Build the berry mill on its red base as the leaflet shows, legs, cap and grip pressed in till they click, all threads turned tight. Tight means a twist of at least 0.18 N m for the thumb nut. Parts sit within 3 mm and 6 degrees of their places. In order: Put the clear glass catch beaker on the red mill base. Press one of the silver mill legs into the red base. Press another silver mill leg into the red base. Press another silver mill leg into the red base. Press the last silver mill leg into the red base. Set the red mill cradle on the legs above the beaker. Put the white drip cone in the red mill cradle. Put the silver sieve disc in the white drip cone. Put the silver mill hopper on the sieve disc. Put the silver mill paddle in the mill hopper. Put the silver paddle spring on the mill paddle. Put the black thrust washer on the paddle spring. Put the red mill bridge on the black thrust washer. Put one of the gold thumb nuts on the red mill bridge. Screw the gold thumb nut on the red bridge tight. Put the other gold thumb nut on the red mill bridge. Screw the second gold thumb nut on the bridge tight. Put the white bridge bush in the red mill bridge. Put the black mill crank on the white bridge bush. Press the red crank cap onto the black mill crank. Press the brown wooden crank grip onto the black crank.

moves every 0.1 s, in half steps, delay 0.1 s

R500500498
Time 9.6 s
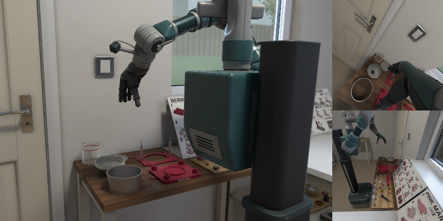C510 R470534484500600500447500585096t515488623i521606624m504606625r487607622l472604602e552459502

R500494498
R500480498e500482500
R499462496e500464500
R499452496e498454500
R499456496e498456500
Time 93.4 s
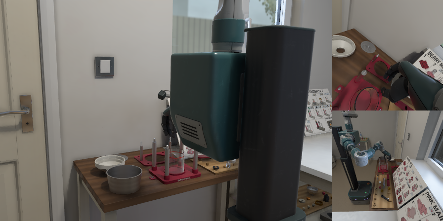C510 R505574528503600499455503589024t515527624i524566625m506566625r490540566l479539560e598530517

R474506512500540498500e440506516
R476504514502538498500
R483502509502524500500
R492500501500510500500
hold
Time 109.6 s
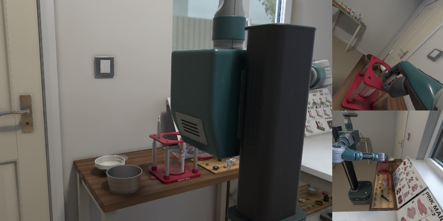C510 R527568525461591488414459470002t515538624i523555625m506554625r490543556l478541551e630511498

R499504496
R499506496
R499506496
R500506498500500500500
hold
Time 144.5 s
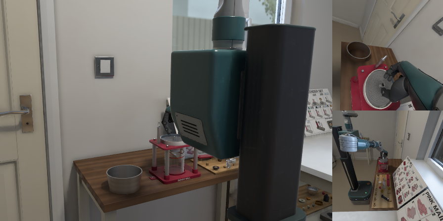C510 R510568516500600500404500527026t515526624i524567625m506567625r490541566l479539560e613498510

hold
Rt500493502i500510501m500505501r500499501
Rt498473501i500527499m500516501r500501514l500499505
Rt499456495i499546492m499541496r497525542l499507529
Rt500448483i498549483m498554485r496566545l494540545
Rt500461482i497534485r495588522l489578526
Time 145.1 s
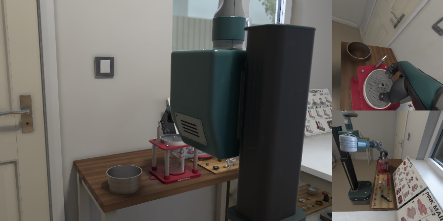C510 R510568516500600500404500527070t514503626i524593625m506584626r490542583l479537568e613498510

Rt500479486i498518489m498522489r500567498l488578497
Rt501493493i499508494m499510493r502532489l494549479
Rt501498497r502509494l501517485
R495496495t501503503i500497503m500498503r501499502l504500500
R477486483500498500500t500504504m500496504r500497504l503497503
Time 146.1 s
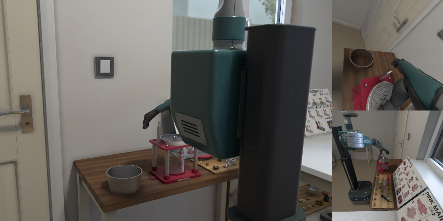C510 R498567508500600500403500524096t515469612i521625611m504625612r487624610l471620589e599495517

R413530435500492500500t500505503i500496502m500497501e385516528
R413530435502494500500t500499499i500499501m500498501e384520521
R415534435500494500500t500499500e389528514
R417540436500494502500t500502502i500499501m500500501e391536505
R435554450500494502500t500508505i500495502m500498501
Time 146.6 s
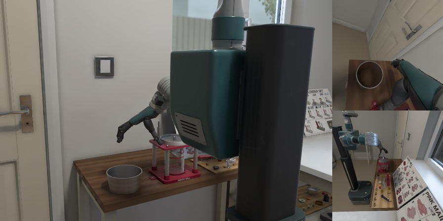C510 R476575492501600500402501518096t515471613i521623613m504623614r487624610l471620589e569499523

R454568465t500499499i501500500m500501500
R477568481i500502499m500501500
R491556491m500501500
R499532496
hold
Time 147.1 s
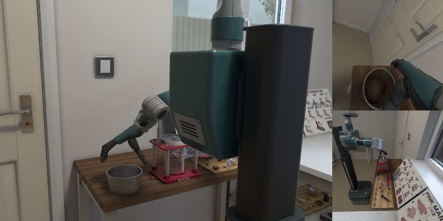C510 R465590485501600500401501515096t515471613i521622613m504624614r487624610l471620589e554512523

hold
hold
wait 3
R500516498
R498530500502498500500e494512499
R500536498e491518497
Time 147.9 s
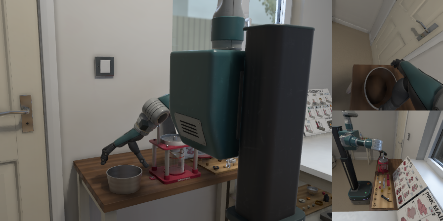C510 R465593485500600500401500515096t515471613i521623613m504624614r487624610l471620589e555514523

R500528498
R499520496
hold
hold
hold
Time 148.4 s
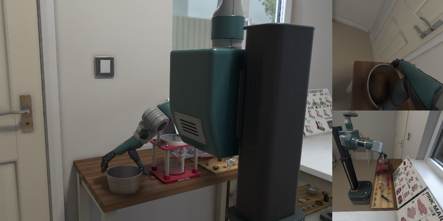C510 R465599485501600501401500514096t515471613i521623613m504624614r487624610l471620589e553518523

Rt500503502i500496503m500495504r500496504l501497503
R500498498
Rt500503502i500496503m500495504r500495504l501497503
Rt500502501i500496503m500494503r500494504l500497503
Rt500502501i500496503m500494503r500493504l500496504
Rt500502502i500496503m500495503r500494504l500496504
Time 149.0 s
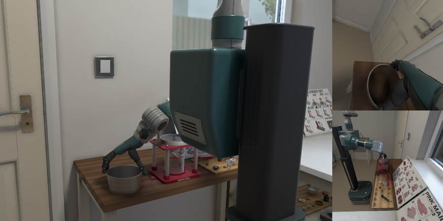C510 R465599485500600501401500514096t515474615i521618616m504618619r487618615l472616593e553518523

Rt500503502i500495503m500496503r500494503l500495504
Rt500504503i501500500m500496503r500495503l500495504
Ri500501499m500495503r500494503
Rt500501500i500498501m500499500r500497502l500495503
Rt500507502i500493503m500498500l500496503
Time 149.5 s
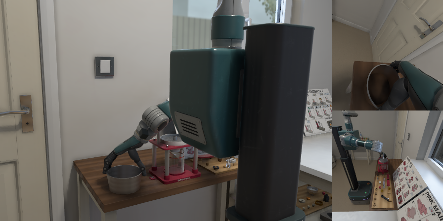C510 R465599485500600501401500514096t515477617i521616618m504612623r488609621l472609599e554518523

Rt500514504i500490504m500495500
Rt500519506i500489504m500493501
Rt500517505r500497501
Rt500515504i499488504m500492501r500496501
hold
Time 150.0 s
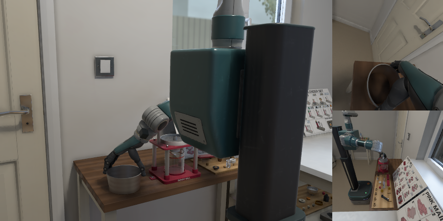C510 R465599485501600501401501514096t515481619i521616618m504612623r487608621l472605602e553517523

Rt499514504i499487505
hold
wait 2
R499488496
R499460496t498514504m501492502r501497501
R497426496
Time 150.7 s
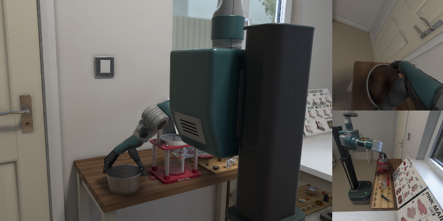C510 R465597485501600501401501514096t516481619i521616619m503612622r487608621l472605602e553517523

R500400498
R499388496e509412494
R499384496t497514503e515406492
R497384496e516412487
R500384498e524420486
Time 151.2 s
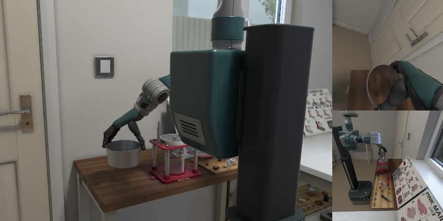C510 R465572484500600501401500514096t515481620i521615619m504612623r487608621l472605602e556499522

R507388503e532428485
R520392511e550438486
R538402524t497512503m501490502r501496501e573454488
R559418539e596474491
R575440551e608496491
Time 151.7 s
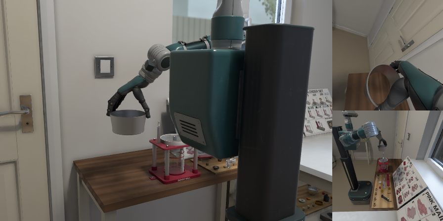C510 R470545488500600501401500514096t515481620i521616619m504612623r487608621l472605602e567482519

R584458559e616512490
R589468561e615522484
R589472561t496511503e612528478
R589478561e605534473
R589484561e601540470
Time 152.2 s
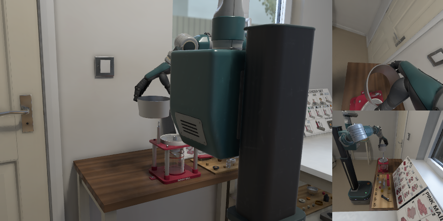C510 R492535503500600500401500514096t515480619i521615619m504612623r487608621l472605602e595485515

R582510556e586544470
R568548546e569550475
R545580531e546550485
R523592515t499512503m500491501e523542494
R507586503e508532501
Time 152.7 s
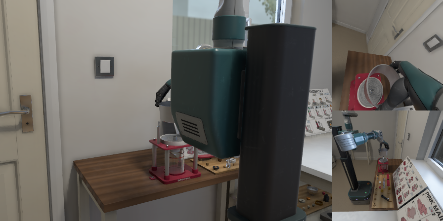C510 R510545516500600500401500514096t514480619i521615619m504612623r487608621l472605602e615496509

R499570496e502520502
R499546496e500518502
R499520496e502508500
Re502504500
hold
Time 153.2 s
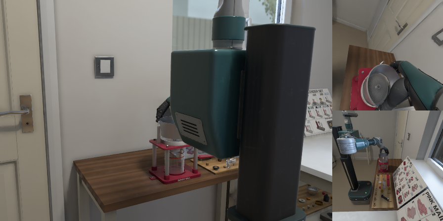C510 R510559516501600500401501514096t515480619i521615619m504612623r487608621l472605602e615501509

Rt499511502i498488504r501496501
hold
hold
hold
R498504500496500501500
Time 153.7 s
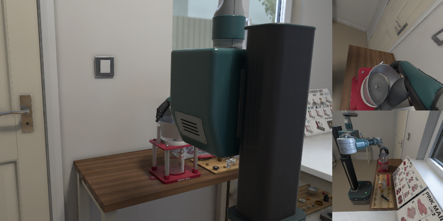C510 R510558516501600500401500514096t516481619i521616619m504612623r487607621l472605602e615501509

R499512504492500501500
Rt496510503i499486505m501490502r502495501
R500504500
R499504496
R499508496i499488504r501498501
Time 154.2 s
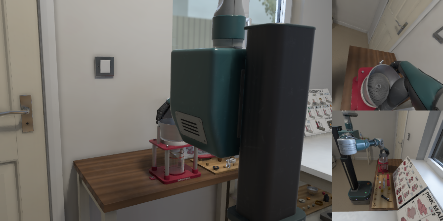C510 R510560517500600496401500514096t515480619i521614619m504611623r488607621l472605602e615502510

R499510496
R499510496
R497510496m501492502r501496501
R497510496
hold
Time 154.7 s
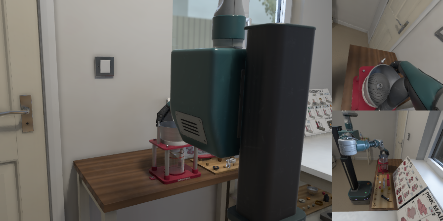C510 R510563516500600496401500514096t515480619i521614619m504611623r488607622l472605602e615503510

R500502498
hold
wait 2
R499492496
R499484496t499511503i498488504m500491501
R499476496
